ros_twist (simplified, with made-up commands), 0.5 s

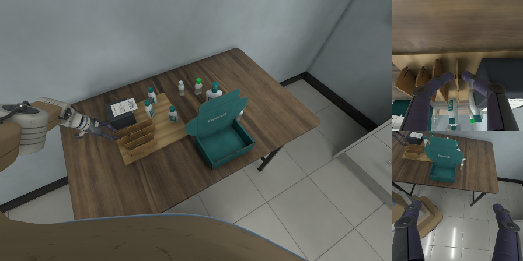R 270 -390 444, 52 44 -73, 69 -72 6, 126, tips 0 -74 146, 0 74 147. L 434 462 56, 31 -35 -88, 75 66 0, 15, tips 0 16 146, 0 -15 147. Base. Head 12 57. Camera 82 14 761, 53 11 -84, 20 -98 0

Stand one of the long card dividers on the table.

right_twist: {linear: {x: 0.000, y: 0.000, z: 0.000}, angular: {x: 0.00, y: 0.00, z: 0.00}}
right_gripper: {position: 0.126}
right_thumb: {thumb_x: 0.000, thumb_y: 0.000, thumb_z: 0.000}
right_index: {index_x: 0.000, index_y: 0.000, index_z: 0.000}
left_twist: {linear: {x: 0.000, y: 0.001, z: -0.002}, angular: {x: 0.00, y: 0.00, z: 0.00}}
left_gripper: {position: 0.000}
left_thumb: {thumb_x: 0.000, thumb_y: -0.017, thumb_z: 0.000}
left_index: {index_x: 0.000, index_y: 0.017, index_z: 0.000}
cmd_vel: {linear: {x: 0.000, y: 0.000}, angular: {z: 0.000}}
head: {pan: 0.00, tilt: 0.00}
